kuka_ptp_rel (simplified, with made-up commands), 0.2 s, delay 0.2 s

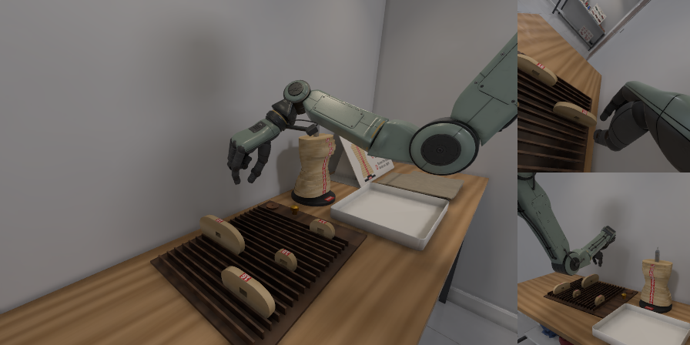R joints 6 22 90 39 -84 -71, 687 77 195, 27 4 -96, 38 91 15, 11, tips 19 35 149, 21 77 150, 8 52 89, -13 49 80. Torso joints 741. Camera 285 552 416, 57 -76 -31, -81 -59 -2

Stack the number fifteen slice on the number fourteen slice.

PTP_REL {A1 -3.37, A2 4.39, A3 -8.13, A4 -3.07, A5 -0.91, A6 -1.89}
GRIP(11.7)
